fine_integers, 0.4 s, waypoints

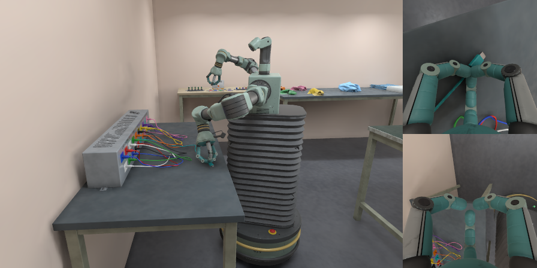R 423 -411 268, 36 -13 -93, -87 31 -38, 13, tips 0 -14 132, 12 7 132, -13 8 133. L 245 495 9, -27 47 -84, -42 73 54, 0, tips 0 8 132, 8 -2 131, -5 0 133. Base. Camera 11 1543 487, 24 -92 -30, -97 -24 -2
42282,-41125,26790,-16593,23587,-4659,1297,0,-1444,13220,1231,707,13238,-1274,758,13269,24512,49450,867,7426,-27897,-8134,0,0,808,13222,758,-168,13107,-540,-30,13290,0,0,0

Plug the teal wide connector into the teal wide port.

42282,-41106,26790,-16596,23591,-4655,1271,0,-1461,13233,1209,682,13245,-1244,773,13283,24494,49452,3020,7433,-27897,-8133,1788,0,-958,11707,-1642,934,10806,1950,1137,10510,18,8,-4
